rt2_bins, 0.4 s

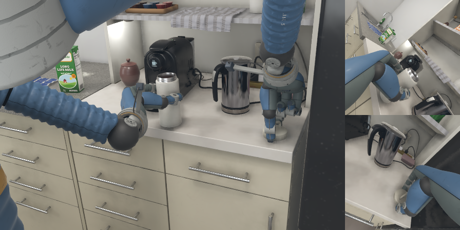R 801 -619 936, 0 0 -100, 93 -36 0, 39, tips 26 30 198, 26 121 200, 11 69 110, -18 65 97. L 873 -279 1018, 78 -62 -14, -62 -78 0, 66, tips 28 -28 198, 37 -120 199, 7 -120 199, -22 -119 194. Camera -227 -475 1445, 90 15 -41, 13 -99 -6

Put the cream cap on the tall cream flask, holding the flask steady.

0 128 129 138 128 128 128 215 128 122 130 127 133 130 128 129 123 128 129 125 128 129 128 128 128 128 169 128 128 128 128 128 128 128 128 128 128 128 128
